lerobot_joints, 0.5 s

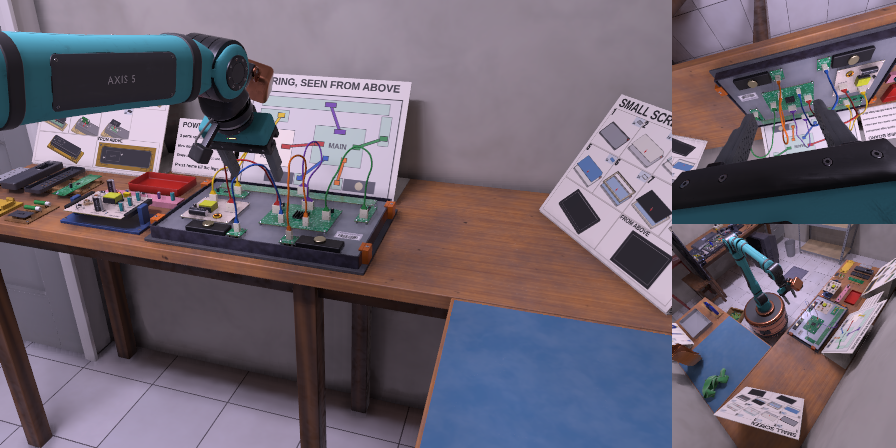R joints 0 -12 109 5 53 -11, 645 14 1010, 50 7 -86, -14 99 0, 70. Base. Camera -105 -508 1347, 81 40 -44, 44 -90 -1
{"j1.pos": 0.3, "j2.pos": -11.9, "j3.pos": 109.4, "j4.pos": 5.3, "j5.pos": 52.6, "j6.pos": -10.6, "grip.pos": 64, "forward.pos": 0.0, "left.pos": 0.0, "turn_left.pos": 0.0}

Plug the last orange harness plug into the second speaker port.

{"done": true}
